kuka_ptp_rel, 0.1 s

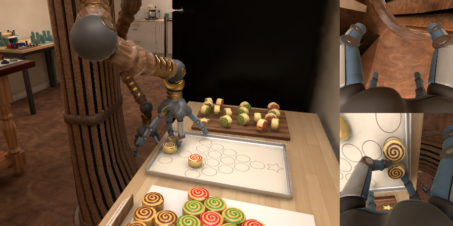R joints 74 75 -137 134 44 -71 -46, 353 -276 909, 0 1 -100, -52 85 0, 46, tips 0 -32 179, 136 0 165, -1 33 179, -136 0 166. L joints -32 -43 5 84 6 -41 86, 65 298 524, -1 0 -100, -47 -88 0, 195, tips 0 110 179, 110 0 179, 0 -110 179, -110 0 179. Torso joints 522. Base. Camera 540 -1284 1442, -19 91 -38, 98 20 0

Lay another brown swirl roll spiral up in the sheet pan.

R: GRIP(30.8)
R: SET_thumb({thumb_x 0.0, thumb_y -2.1, thumb_z 1.1})
R: SET_middle({middle_x -0.7, middle_y 1.8, middle_z 0.8})
